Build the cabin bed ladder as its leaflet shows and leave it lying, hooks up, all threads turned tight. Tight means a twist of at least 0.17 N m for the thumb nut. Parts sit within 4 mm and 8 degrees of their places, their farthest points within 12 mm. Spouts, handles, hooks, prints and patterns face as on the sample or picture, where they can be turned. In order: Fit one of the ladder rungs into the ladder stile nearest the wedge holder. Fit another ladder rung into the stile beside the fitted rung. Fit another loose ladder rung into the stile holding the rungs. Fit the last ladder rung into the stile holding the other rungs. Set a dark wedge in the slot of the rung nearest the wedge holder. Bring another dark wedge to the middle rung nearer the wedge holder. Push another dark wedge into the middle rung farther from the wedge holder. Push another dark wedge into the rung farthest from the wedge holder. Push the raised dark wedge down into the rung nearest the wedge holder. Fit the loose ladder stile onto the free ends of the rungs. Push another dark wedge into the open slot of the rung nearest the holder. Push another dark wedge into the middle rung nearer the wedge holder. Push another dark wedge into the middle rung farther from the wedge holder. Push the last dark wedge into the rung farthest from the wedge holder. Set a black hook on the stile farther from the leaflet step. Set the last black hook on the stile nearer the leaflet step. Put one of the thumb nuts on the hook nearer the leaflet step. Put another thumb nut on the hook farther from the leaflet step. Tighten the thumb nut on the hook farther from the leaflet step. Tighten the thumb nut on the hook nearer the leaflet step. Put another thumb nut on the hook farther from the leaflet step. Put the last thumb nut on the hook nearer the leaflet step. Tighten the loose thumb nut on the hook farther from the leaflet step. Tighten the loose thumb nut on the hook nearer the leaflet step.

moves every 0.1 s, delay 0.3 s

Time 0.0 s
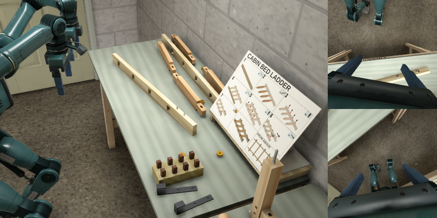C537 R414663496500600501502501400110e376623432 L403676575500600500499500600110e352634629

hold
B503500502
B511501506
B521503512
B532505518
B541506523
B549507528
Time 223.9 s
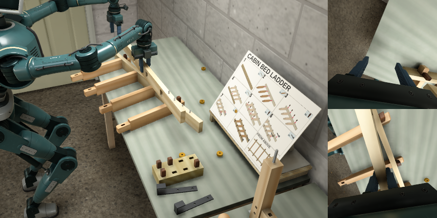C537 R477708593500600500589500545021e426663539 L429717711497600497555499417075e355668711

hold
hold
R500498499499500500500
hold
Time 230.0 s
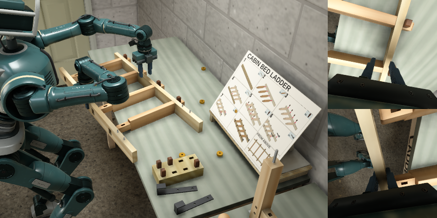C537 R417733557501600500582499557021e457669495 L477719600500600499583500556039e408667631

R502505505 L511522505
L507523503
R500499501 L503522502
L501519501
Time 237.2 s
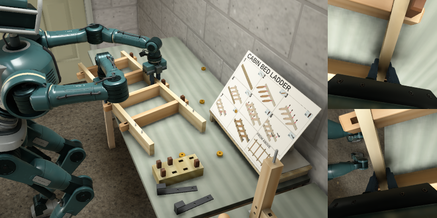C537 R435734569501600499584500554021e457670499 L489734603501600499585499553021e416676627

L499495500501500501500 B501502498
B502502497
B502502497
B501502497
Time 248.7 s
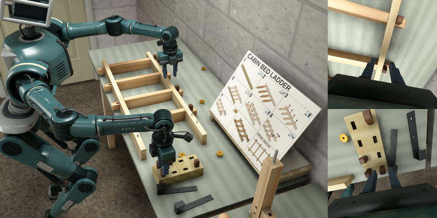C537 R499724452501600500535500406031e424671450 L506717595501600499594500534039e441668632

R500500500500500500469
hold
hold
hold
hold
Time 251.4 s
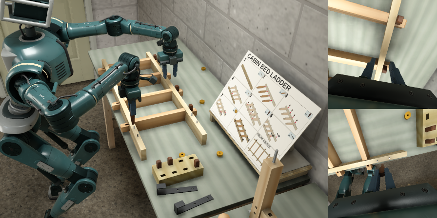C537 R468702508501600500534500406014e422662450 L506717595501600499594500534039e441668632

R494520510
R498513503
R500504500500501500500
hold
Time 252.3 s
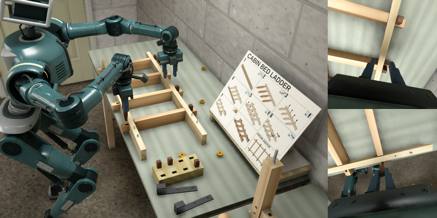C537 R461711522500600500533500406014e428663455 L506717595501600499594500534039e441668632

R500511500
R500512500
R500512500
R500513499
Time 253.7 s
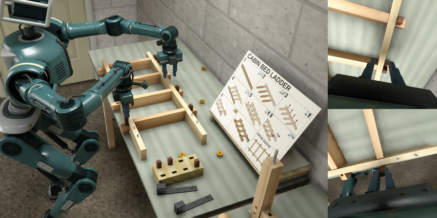C537 R461718523501600501533501406014e428665454 L506717595501600499594499534039e441668632

hold
hold
hold
R500490500
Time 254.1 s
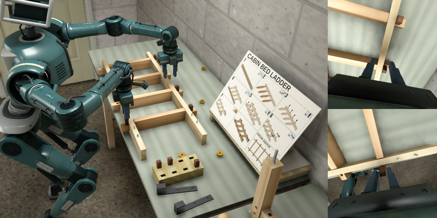C537 R461718522501600501533501406026e428665454 L506717595501600499594500534039e441668632

R500482500499500501474
R500487500
hold
R500500500
hold
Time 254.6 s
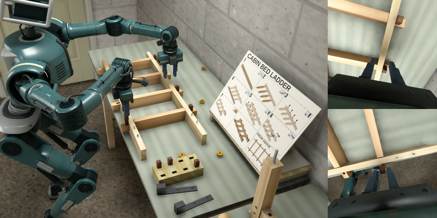C537 R461714522501600500533500406020e428664455 L506717595501600499594500534039e441668632

hold
hold
hold
R500506500
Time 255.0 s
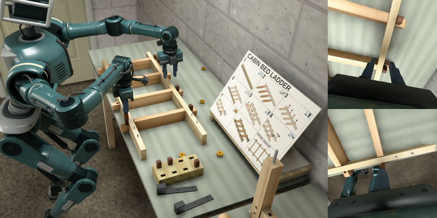C537 R461713522500600500533500406000e428663455 L506717595501600499594500534039e441668632

R500512500
R500514500
R500517500
R500523499
R500528498
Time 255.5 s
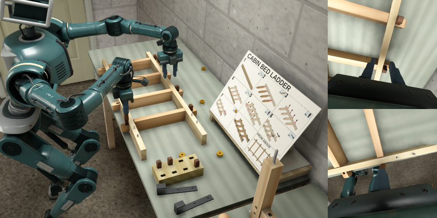C537 R461715523501600500533500406000e429664455 L506717595501600499594499534039e441668632

R500530498
R499530499
R499530499
R499528499
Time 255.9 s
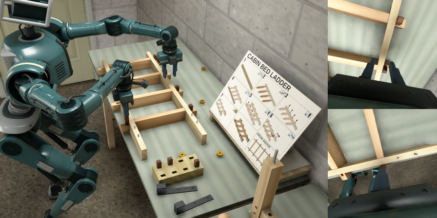C537 R461719523502600500533500406000e429666455 L506717595501600499594499534039e441668632

R499524499
hold
hold
hold
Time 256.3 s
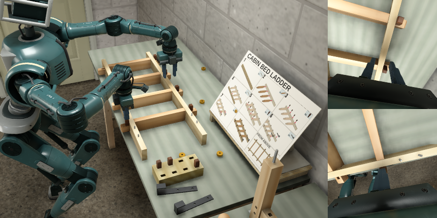C537 R461723523502600500533499406000e429668455 L506717595501600499594499534039e441668632

hold
R499510499e500500500
R499498499500500502531e500495501
R499488499
R499480500
R500486500
hold
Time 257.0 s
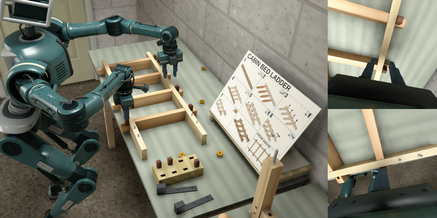C537 R461723523500600500533500406000e429667455 L507717595501600499594500534039e441668632

R500500500
hold
hold
hold
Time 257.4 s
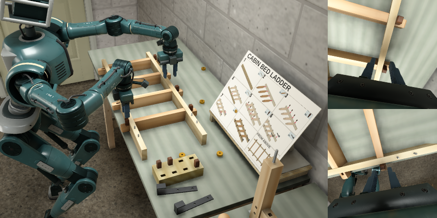C537 R461717523500600500533500406031e429665455 L506717595501600499594500534039e441668632

R506499489
R513497477
R520497466
R524499458
R526500453
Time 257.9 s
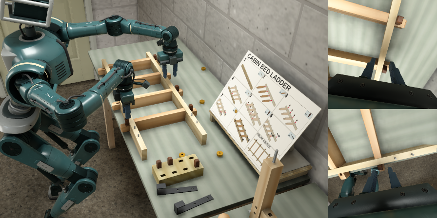C537 R463717519500600500533500406031e428665454 L506717595501600499594500534039e441668632

R526499453e486500490
R526499454
R527499453500499499500
R527500453
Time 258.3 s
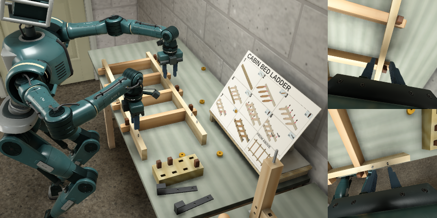C537 R473716500500600501533501406031e421667448 L506717595501600499594500534039e441668632

R527499453
R526500454
R525501457
R519505468
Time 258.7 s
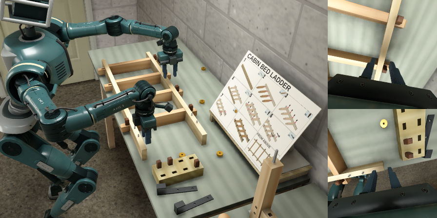C537 R485715480500600501534501406031e418668446 L506717595501600499594500534039e441668632

R512509480
R506507491
hold
hold
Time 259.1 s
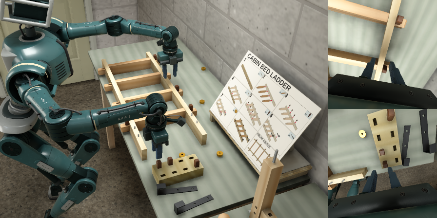C537 R494717463500600501534501406031e421669448 L506717595501600499594499534039e441668632

hold
hold
R501508501499499500500
R501517501e502500501
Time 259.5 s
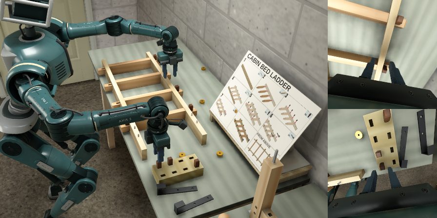C537 R495718462501600501534501406031e421669448 L506717595501600499594500534039e441668632

R500519501e501502500
R500515501
R500510500
hold
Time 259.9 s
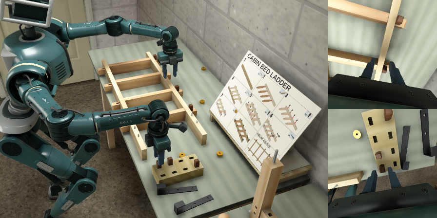C537 R495723462500600500535500406031e422670448 L506717595501600499594500534039e441668632

hold
R500499500500500500469
hold
hold
hold
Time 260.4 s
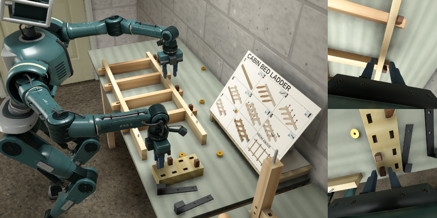C537 R495726462501600500535500406031e422671448 L506717595501600499594500534039e441668632

hold
hold
hold
hold
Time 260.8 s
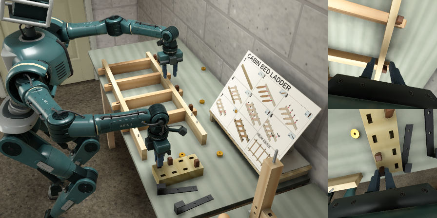C537 R496726462501600500535500406014e422671448 L506717595501600499594500534039e441668632

R500489500
R500476500
R499463501
R497456505
R491461518
R484471532e498488500
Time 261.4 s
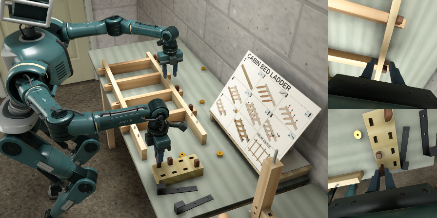C537 R495716462501600500535500406014e422668448 L506717595501600499594500534039e441668632

R480483540e497491499
R478492543501501501500
R478498545
R478500545
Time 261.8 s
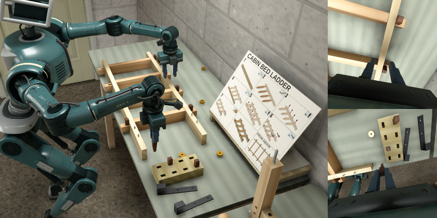C537 R490703472501600499535499406014e421664448 L506717595501600499594500534039e441668632

R478500546
R477501546e507493507
R478501545
R478500545
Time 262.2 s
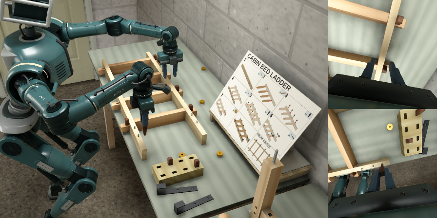C537 R480702492500600500534500406014e421663449 L506717595501600499594500534039e441668632

R478500546
R478500546
R478500545
R478500545e518489523
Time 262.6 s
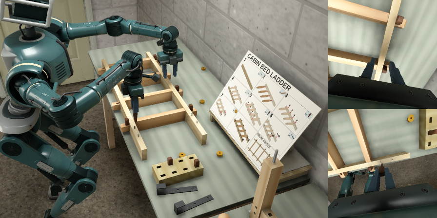C537 R469702515500600500534500406014e427660454 L506717595501600499594500534039e441668632

R478500546
R478500545
R478500545
R478502544
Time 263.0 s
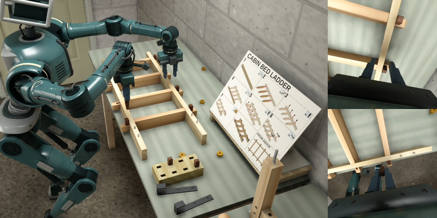C537 R460702533500600500534500406014e433657462 L506717595501600499594500534039e441668632

R480508541e515492535
R482515536
R489519522
R496519509
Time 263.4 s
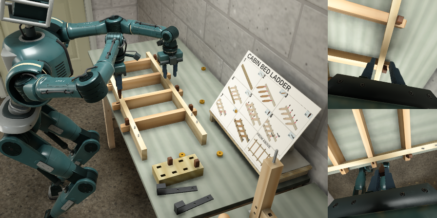C537 R451703553500600500534500406014e442653476 L506717595501600499594500534039e441668632

R499512502
hold
R500500500500501500500
hold
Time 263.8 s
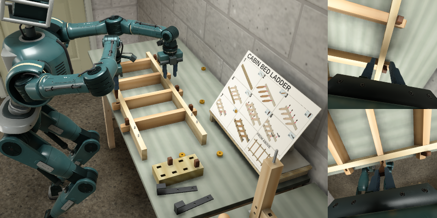C537 R447711561500600500534500406014e446654486 L506717595501600499594500534039e441668632

hold
R501505499
R502510498500500499500
R501512499
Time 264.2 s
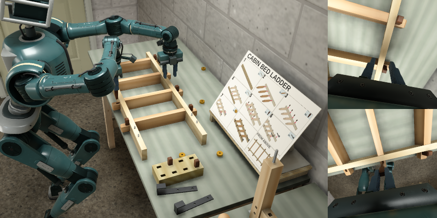C537 R446711561500600500534500406014e446654486 L506717595501600499594500534039e441668632

R500512500
R500511500
R500511500
R500512500
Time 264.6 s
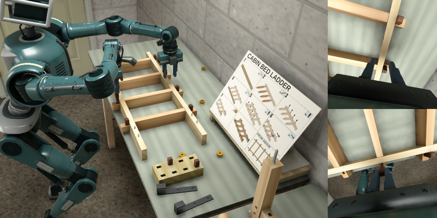C537 R447715561501600500533500406014e447656486 L506717595501600499594500534039e441668632

R500515499
R500514499
hold
hold
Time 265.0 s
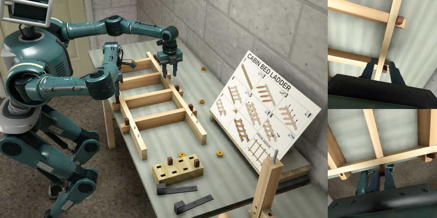C537 R447718561501600500534500406014e447658486 L506717595501600499594499534039e441668632

hold
hold
R500506499
R500501500500500500512
R500500500
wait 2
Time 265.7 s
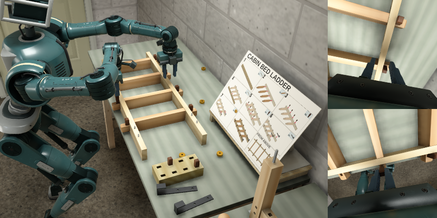C537 R447718561501600501534500406014e447658486 L506717595501600499594499534039e441668632

hold
hold
R500491500
R500483500500500501474
R499487500e498491501
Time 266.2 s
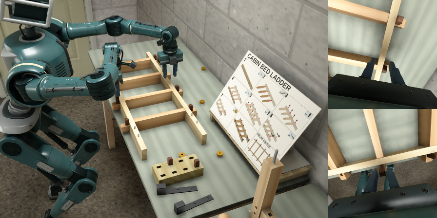C537 R447718561502600501534500406026e447658486 L506717595501600499594500534039e441668632

hold
hold
hold
hold
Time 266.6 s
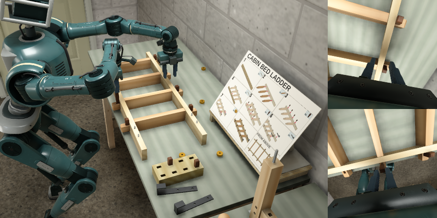C537 R447713561501600501533500406014e447655486 L506717595501600499594500533039e441668632

hold
hold
R500506500
R500511500
R500513500
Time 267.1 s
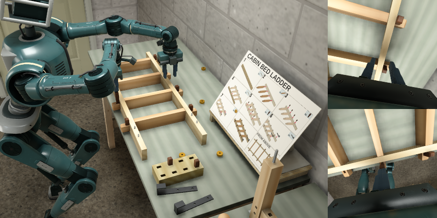C537 R447713561501600500534500406000e447655486 L506717595501600499594500534039e441668632

R501517499
R501523499499500501500
R500527499
R500528499
